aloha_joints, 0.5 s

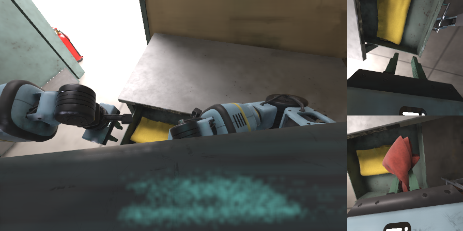R joints 73 23 -91 132 40 -110 119, 304 -72 879, 32 -10 -94, -29 -96 0, 18. L joints 89 50 -87 136 69 -89 -24, 335 176 932, 10 -3 -100, -93 34 -10, 35. Torso joints 476. Base. Camera 131 -7 1379, 49 -6 -87, -11 -99 0
[1.554, 0.867, -1.522, 2.369, 1.199, -1.547, -0.426, 0.32, 1.272, 0.395, -1.583, 2.302, 0.695, -1.924, 2.070, 0.16, 0.476, 0.000, 0.000, 0.000]

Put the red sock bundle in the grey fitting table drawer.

[1.552, 0.867, -1.524, 2.368, 1.198, -1.545, -0.427, 0.32, 1.234, 0.356, -1.814, 2.153, 0.602, -1.727, 2.216, 0.13, 0.476, 0.000, 0.000, 0.000]
